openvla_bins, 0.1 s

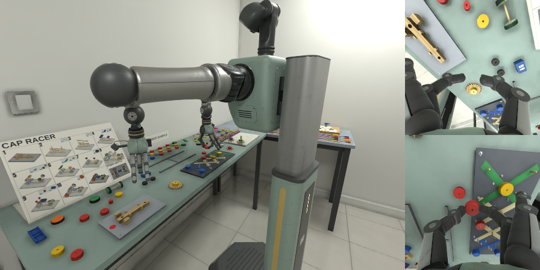R 29 71 1214, 3 97 26, 90 9 -43, 22, tips 0 -21 143, 23 85 143, 0 19 145, -23 90 140. L -257 147 777, 1 96 27, -33 -25 91, 24, tips 0 22 129, 23 -102 129, 0 -20 131, -23 -102 129. Base. Camera 460, -1 -96 -27

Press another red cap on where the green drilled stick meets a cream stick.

133 131 124 128 133 130 14 128 128 128 128 128 128 128 128 128 128 128 128 128 128 128 128 128 128 50 128 128 128 128 128 128 128 128 128 128 128 128 128 128 128
